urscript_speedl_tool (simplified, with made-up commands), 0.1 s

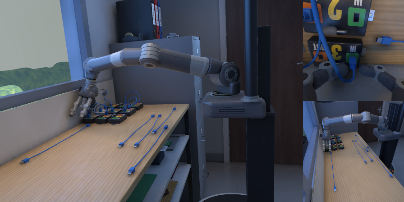R -403 323 1427, -24 97 -1, -25 -7 -97, 20, tips 0 -23 158, 30 124 157, 0 21 160, -30 124 157. Base. Camera 378, -2 19 98, 100 9 0

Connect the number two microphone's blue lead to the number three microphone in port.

speedl(in_tool([0.000, 0.000, 0.000, 0.00, 0.00, 0.00]), a=5)
rq_move(236)
set_thumb([0.000, 0.000, 0.000])
set_index([0.000, 0.000, 0.000])
set_middle([0.000, -0.009, 0.001])
set_ring([0.000, 0.000, 0.000])
set_base([0.000, 0.000, 0.00])
